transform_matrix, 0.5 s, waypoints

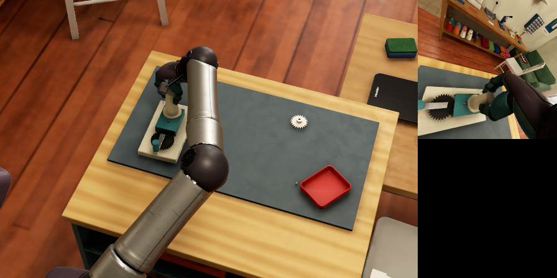R 680 96 127, 0 -2 -100, 44 90 -1, 23, tips 17 27 124, 24 65 125, 6 66 125, -10 43 56, -22 42 51. Base. Camera -435 -429 1555, 57 21 -80, 35 -94 0
matrix: -0.898 0.441 0.001 0.680 0.441 0.898 -0.016 0.096 -0.008 -0.014 -1.000 0.127; gripper: 0.023; thumb: 0.017 0.027 0.124; index: 0.024 0.065 0.125; middle: 0.006 0.066 0.125; ring: -0.010 0.043 0.056; little: -0.022 0.042 0.051
base: 0.000 0.000 0.000

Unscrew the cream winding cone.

matrix: -1.000 -0.030 0.002 0.681 -0.030 1.000 0.007 0.095 -0.002 0.007 -1.000 0.126; gripper: 0.031; thumb: 0.016 0.022 0.124; index: 0.024 0.070 0.125; middle: 0.006 0.071 0.125; ring: -0.010 0.042 0.056; little: -0.021 0.041 0.051
